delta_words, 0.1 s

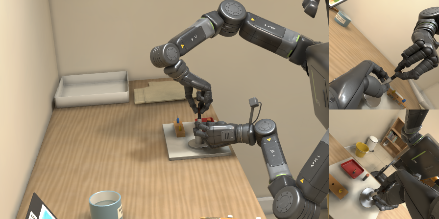R 73 602 1672, 0 100 0, 96 0 27, 0, tips 14 39 124, 23 51 125, 7 56 126, -10 42 58, -21 41 52. L 78 658 1666, -56 9 83, 83 0 56, 6, tips 16 -36 124, 24 -56 126, 6 -57 125, -10 -43 56, -22 -42 51. Base. Camera 741, -2 34 94, 100 6 0

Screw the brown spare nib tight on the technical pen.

R right 0 open 2t500499500i500502500m500502500r500500500l500499500 L right 0 tipaway 0 close 6t504478491i497514495m500509496r500501500l501501501 B500500500
